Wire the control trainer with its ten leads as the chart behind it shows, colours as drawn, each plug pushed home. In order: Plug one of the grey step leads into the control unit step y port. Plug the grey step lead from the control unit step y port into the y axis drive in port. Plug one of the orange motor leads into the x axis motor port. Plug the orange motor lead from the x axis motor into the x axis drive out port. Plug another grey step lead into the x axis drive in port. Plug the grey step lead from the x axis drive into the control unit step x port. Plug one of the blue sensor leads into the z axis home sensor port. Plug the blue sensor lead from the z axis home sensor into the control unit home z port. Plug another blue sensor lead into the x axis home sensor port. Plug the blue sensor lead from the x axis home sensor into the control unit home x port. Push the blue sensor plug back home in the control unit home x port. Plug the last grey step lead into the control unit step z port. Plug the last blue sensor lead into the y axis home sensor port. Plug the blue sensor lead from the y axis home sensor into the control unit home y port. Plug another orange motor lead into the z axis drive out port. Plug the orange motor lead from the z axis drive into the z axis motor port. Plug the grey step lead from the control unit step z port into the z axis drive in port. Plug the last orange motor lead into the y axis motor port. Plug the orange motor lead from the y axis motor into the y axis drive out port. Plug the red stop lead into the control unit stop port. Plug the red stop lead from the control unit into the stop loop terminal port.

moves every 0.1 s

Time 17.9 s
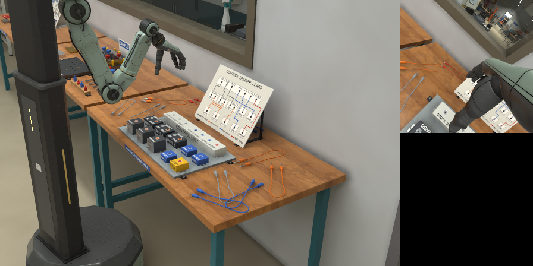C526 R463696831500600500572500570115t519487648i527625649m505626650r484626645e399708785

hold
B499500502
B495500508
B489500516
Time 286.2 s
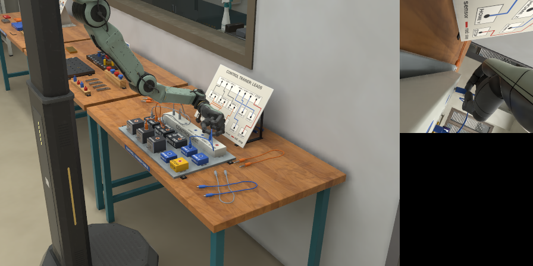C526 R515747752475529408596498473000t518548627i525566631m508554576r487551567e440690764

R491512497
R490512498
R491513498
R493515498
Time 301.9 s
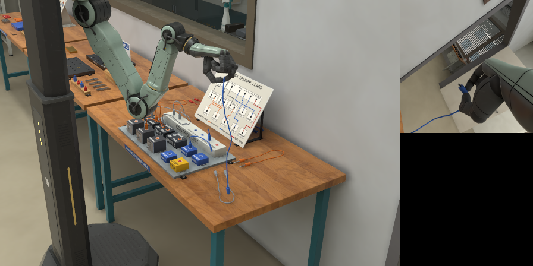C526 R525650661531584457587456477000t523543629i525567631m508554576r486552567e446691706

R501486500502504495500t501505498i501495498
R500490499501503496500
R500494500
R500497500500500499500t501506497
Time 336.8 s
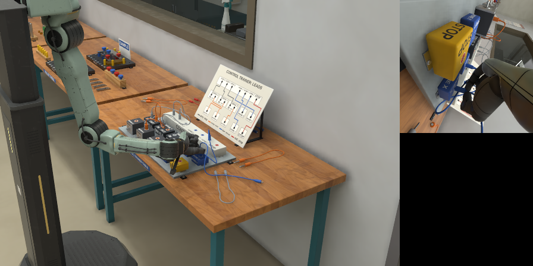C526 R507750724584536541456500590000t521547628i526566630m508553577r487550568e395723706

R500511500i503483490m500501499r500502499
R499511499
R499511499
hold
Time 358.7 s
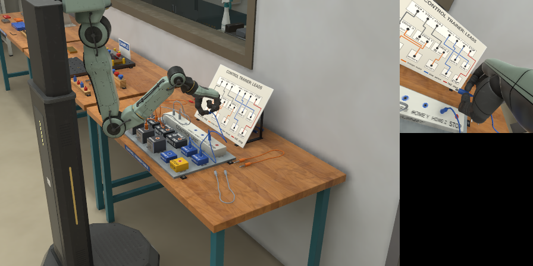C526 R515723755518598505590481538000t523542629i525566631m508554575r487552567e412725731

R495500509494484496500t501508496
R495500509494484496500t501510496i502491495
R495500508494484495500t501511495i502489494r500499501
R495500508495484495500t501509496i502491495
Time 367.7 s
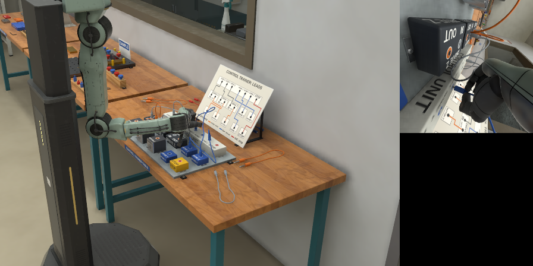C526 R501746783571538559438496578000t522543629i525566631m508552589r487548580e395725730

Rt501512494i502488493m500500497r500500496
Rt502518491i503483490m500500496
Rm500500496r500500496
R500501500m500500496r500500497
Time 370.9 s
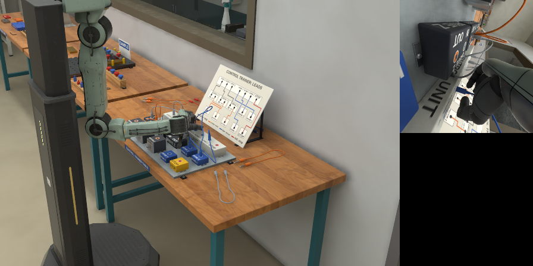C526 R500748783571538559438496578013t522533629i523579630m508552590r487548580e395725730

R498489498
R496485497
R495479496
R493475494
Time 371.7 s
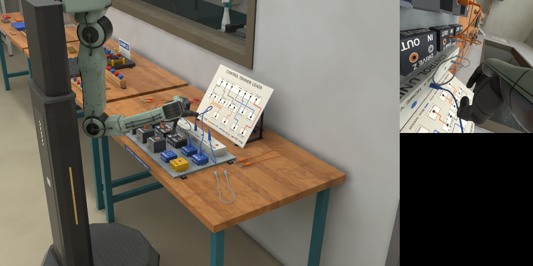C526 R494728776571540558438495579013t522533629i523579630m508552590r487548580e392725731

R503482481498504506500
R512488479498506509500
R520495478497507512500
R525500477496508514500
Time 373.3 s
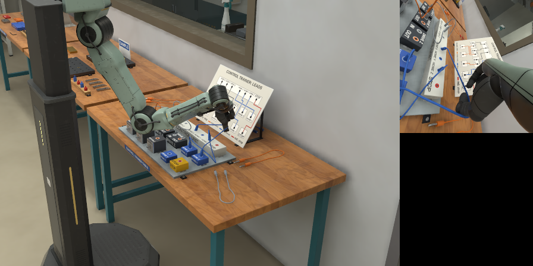C526 R535730734531594512495489599008t527538628i523579630m508552590r487548580e448712717

R530501472495508514500t493493501
R527506476495508515500t499498500
R524508480495509514500t501501500
R521508483496508512500
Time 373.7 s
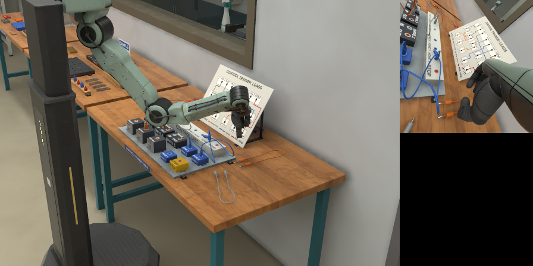C526 R546732722509600503510496599014t521533628i523579630m508552590r487548580e464701712

R517508485496507510500
R513507488497505508500
R508506493498503504500
R504504497498502501500
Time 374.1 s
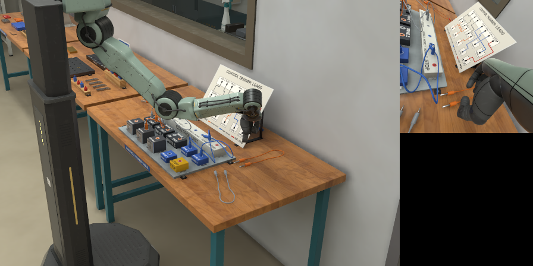C526 R552735717496600499518502598013t522534628i523579630m508552590r487548580e472692710

R501502499499501500500
hold
hold
hold
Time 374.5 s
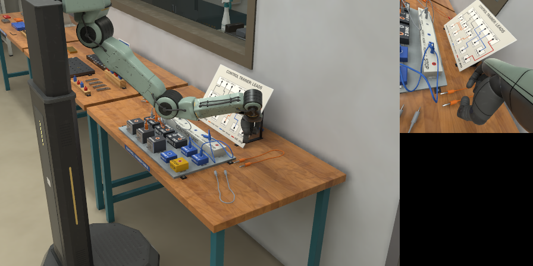C526 R552735717496600498519503598013t522534628i523579630m508552590r487548580e472692710

hold
Rt500499501i500502501
Rt500489510i499515505m500504510r500500504
Rt500464518i497538508m498524534r498508527
Rt497440507i502558500m497569544r496546553
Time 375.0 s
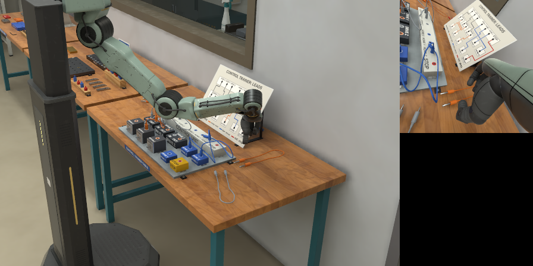C526 R552736717496600498519503598039t522519640i521597637m507558605r486548589e472692710

Rt497439488i506555491m498590525r496588543
Rt497462484i506529491m500570503r499591515
Rt499482485i503516492m501533492r501560489
Rt501494493m500515494r501525489
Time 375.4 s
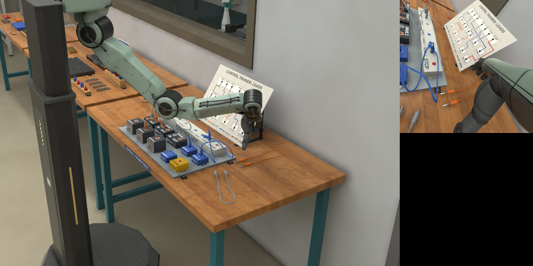C526 R552735717496600498519503598115t519459630i527650629m505648631r483646629e472692710

Rt501497496m500508496r500510493
B501500500
B507500500
B518500500
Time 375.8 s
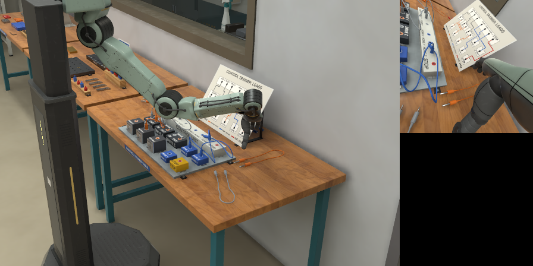C526 R553735717496600498519503598115t520456626i527655626m505656627r484656622e473692710

R502501501 B530500500
B540500500
B548500500
B552500500
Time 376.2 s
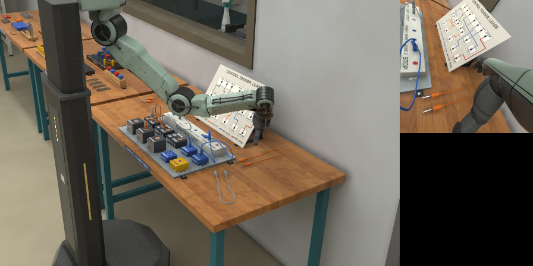C526 R567736726496600498519503598115t520456626i527655626m505656627r483656622e487692719

B553500500
B552500500
B548500500
B540500500
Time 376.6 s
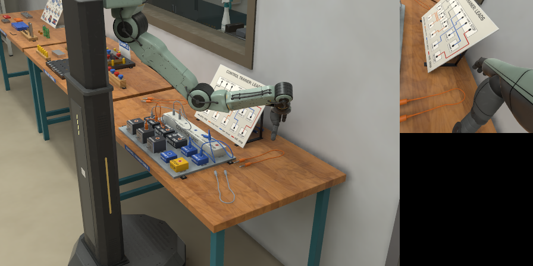C526 R587736738496600498519503598115t520456626i527655626m505656627r483656622e506692731

B529500500
B517500500
hold
R498498499
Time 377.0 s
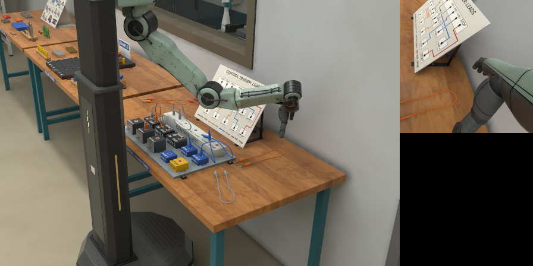C526 R594736743496600498519503598115t519456626i527655626m505656627r483656622e514692736

hold
hold
hold
R500501500
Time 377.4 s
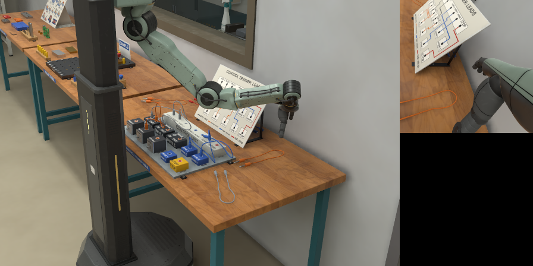C526 R594736743496600498519503598115t519456626i527655626m505656627r483656622e514692736

R499506500e500507500
R499515500e500516500
R500522500e500521500
R501526500e500521500
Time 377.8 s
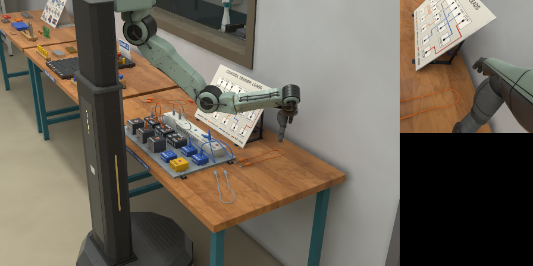C526 R593742743496600498519503598115t519456626i527655626m505656627r483656622e513698736

R501524500e500520500
R500520500e500520500
R500517500e500520500
R500514500e500520500
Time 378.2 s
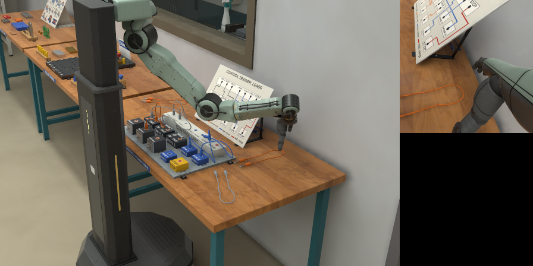C526 R593751743496600498519503598115t519456626i527655626m505656627r483656622e513707736

Re501512500
hold
hold
hold
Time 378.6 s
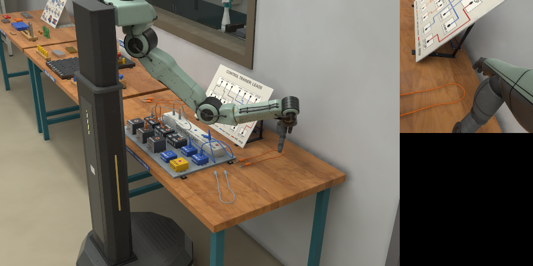C526 R594753743496600498519503598115t519456626i527655626m505656627r483656622e514710736

hold
R500503505500498500500
R500505510500496501500
R500507516500493501500
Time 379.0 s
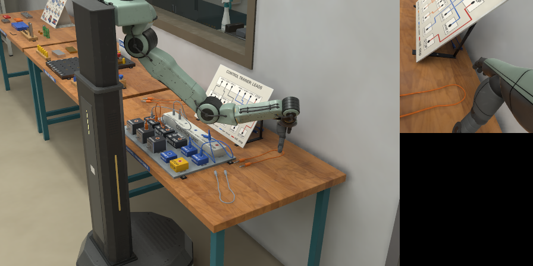C526 R593754745496600498516503599115t519456626i527655626m505656627r483656622e514709737

R500509522500490500500
R499512527500488501500
R499513531501487501500
R499512532501487501500
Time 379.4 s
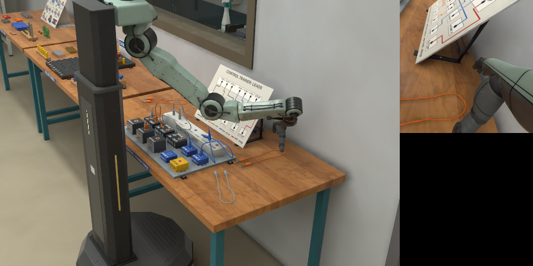C526 R593759756495600497498503600115t519456626i527655626m505656627r483656622e517707742

R499510531501488501500
R498509529501488501500
R498508528501489501500
R497505526501490501500
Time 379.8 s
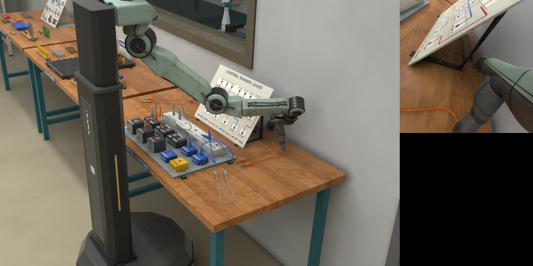C526 R592763769493600497480501598115t519456626i527655626m505656627r483656622e522703749

R496504524501492502500
R496503521500493502500
R495502519500495501500
R494501518501496501500
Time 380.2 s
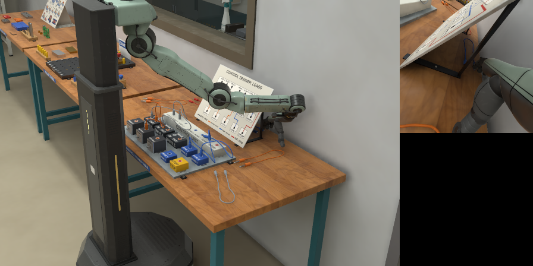C526 R590765779491600497469500595115t519456626i527655626m505656627r483656622e524700755

R493501516
R493501514500498500500
R493501513500498501500
R494500512
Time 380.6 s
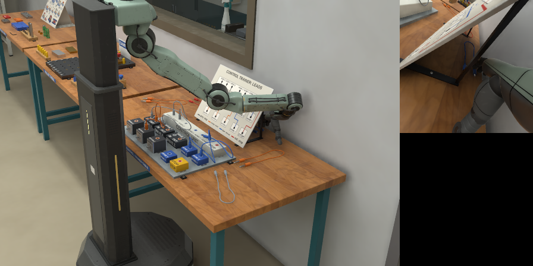C526 R587765785490599497466500594115t519456626i527655626m505656627r483656622e522703758

R494500511500499501500
R495500510500499500500
R496500508500499500500
R497500505
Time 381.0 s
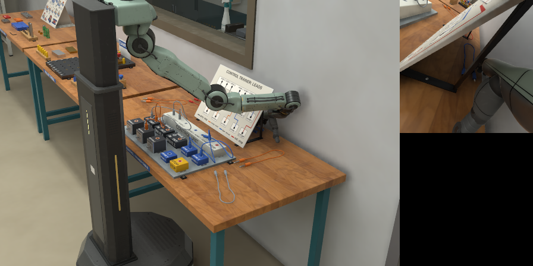C526 R585765790490599496464500593115t519456626i527655626m505656627r483656622e521705760

R498500503
R499500502
R500500501
hold
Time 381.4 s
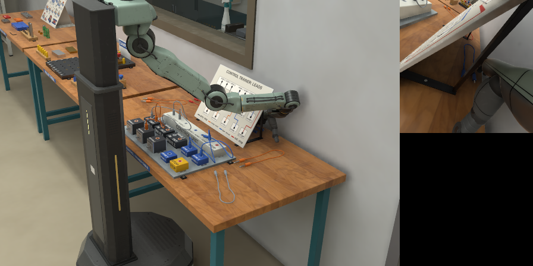C526 R584765791490599497464500593115t519456626i527655626m505656627r483656622e520705761

hold
R500500500501500500500
R501501499
R501504499
R500506500
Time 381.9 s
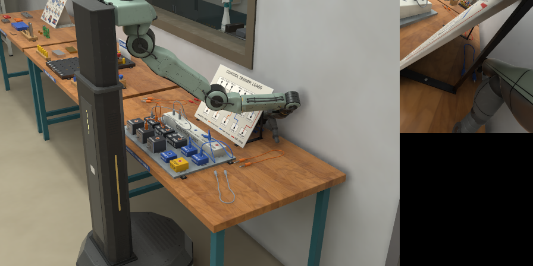C526 R585766790490599497464499593115t519456626i527655626m505656627r483656622e521705760

R500506500
R500506499
R501504497
R502502495
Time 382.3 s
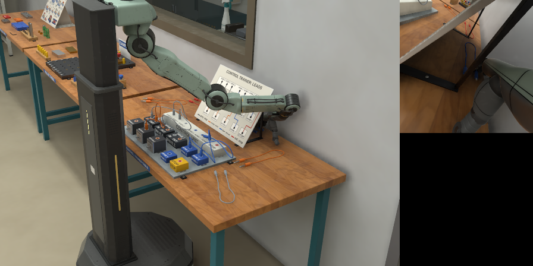C526 R585768790490599497464499593115t519456626i527655626m505656627r483656622e521704760

R504501492500501499500
R505500490500502498500
R506499487500503498500
R506500485499503498500
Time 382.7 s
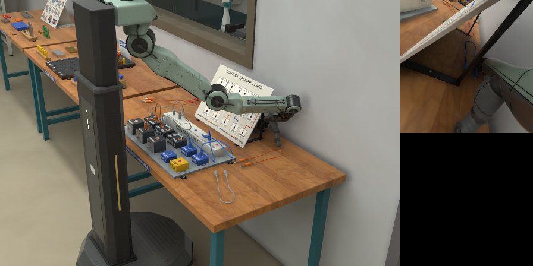C526 R587768785492600498466499594115t519456626i527655626m505656627r483656622e521704758

R507500483499503497500
R508500481500504496500
R508499477499506496500
R509499474499508495500i500499500
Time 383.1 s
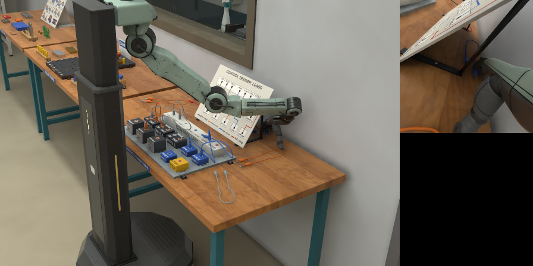C526 R591768777497600497473502596115t519456626i527656626m505656627r483656622e520705753

R509499472499509495500
R508500470499509495500
R509500468498510496500
R510500467498510497500
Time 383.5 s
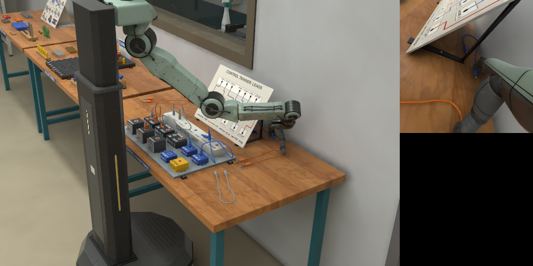C526 R595768764503600496487504599115t519456626i528656625m505656627r483656622e517708747

R510500467498510497500i499499501
R509500467499510498500
R509500467499511498500i499498502
R509500467498511498500
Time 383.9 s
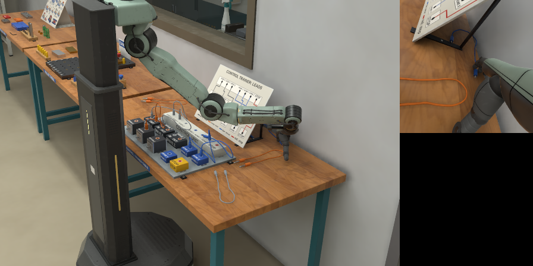C526 R599768751505600495501505600115t519456626i527656625m505656627r483656622e517708740

R508500468498510499500m500499501
R508501470499510500500
R507501473499510500500i499498501
R506500478499508500500
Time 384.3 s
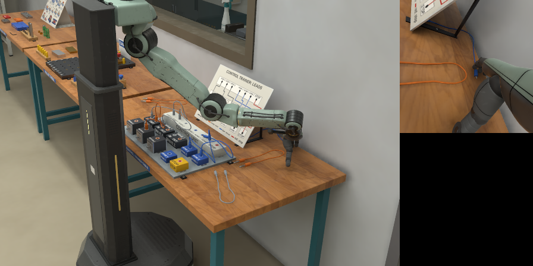C526 R603768736505600493519506598115t519456626i527655626m505656627r483656622e517705733

R504499484499506500500m501500500
R502497490499504500500
R501494495499503500500
R500490499500502501500
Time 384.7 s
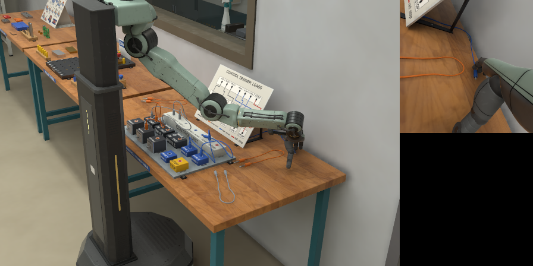C526 R604766731504600492526506596115t519456626i527654627m505656627r483656622e517704731

R498487501500502501500i500501500
R497485502500502501500i501501499
R497483503500502501500i501501499
R498482503500502501500
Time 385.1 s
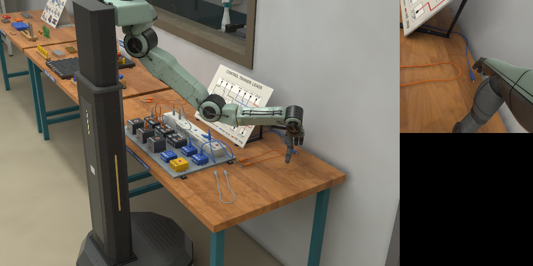C526 R603760731503600492529507596115t519456626i527655626m506656627r483656622e516705731

R498486502501501502500
R498491501
R499495500500501501500
R500498501
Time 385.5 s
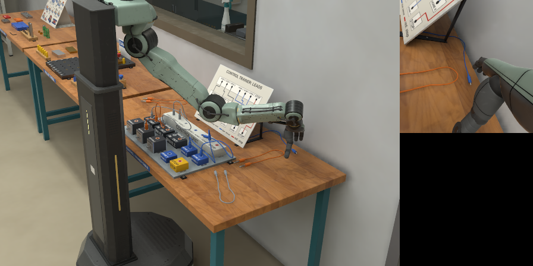C526 R602755732501600493530507595115t519456626i527655626m506656627r483656622e516705732

R500499501
hold
hold
hold
Rt500501501i499499502m500499500
